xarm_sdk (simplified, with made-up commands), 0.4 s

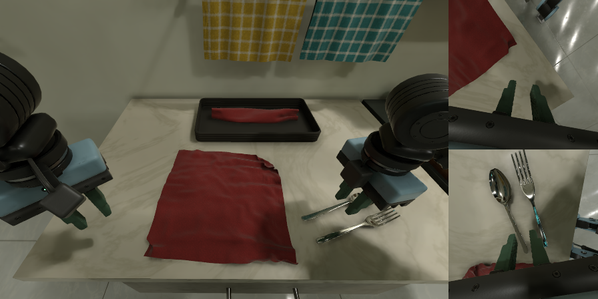R 423 -243 866, 0 0 -100, -98 -19 0, 22. L 373 213 912, 0 0 -100, -61 79 0, 26. Base. Head 0 45. Camera 227 0 1205, 71 0 -71, 0 -100 0
right.set_servo_cartesian([422.7, -242.5, 866.2, 179.8, 0.0, -79.0])
right.set_gripper_position(172)
left.set_servo_cartesian([372.9, 213.4, 912.2, 180.0, -0.1, -142.6])
left.set_gripper_position(199)
base.move(0.0, 0.0, 0.0)
head.move(0.1, 44.9)

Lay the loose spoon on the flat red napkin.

right.set_servo_cartesian([440.5, -273.3, 860.7, 179.6, -0.4, -75.7])
left.set_servo_cartesian([376.7, 221.8, 920.6, 179.6, 0.1, -158.9])
base.move(0.0, -0.1, 0.0)
